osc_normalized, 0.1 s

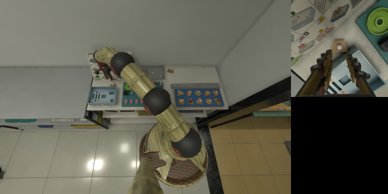R 698 412 952, 0 0 -100, -73 -68 0, 33. Base. Camera 40 187 1865, 41 -7 -91, -17 -99 0

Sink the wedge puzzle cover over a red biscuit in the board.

[0.002, 0.004, -0.139, 0.000, 0.000, 0.000, 0.50, 0.000, 0.000, 0.000]
